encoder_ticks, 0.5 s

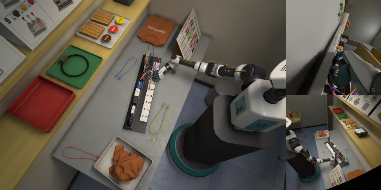R joints 21 33 57 106 -57 -160, 576 -375 52, 91 2 -41, 1 100 7, 3, tips 16 34 106, 22 59 109, 7 45 62, -11 43 56, -22 42 51. Torso joints 440. Base. Camera 542 465 1352, 5 -45 -89, -99 -16 2
2289,2427,2692,3253,1397,228,3,16,34,106,22,59,109,7,45,62,-11,43,56,-22,42,51,440,0,0,2048

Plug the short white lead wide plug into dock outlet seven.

2288,2429,2692,3255,1397,227,0,18,33,106,19,58,106,7,44,70,-11,43,60,-22,41,55,440,0,0,2048
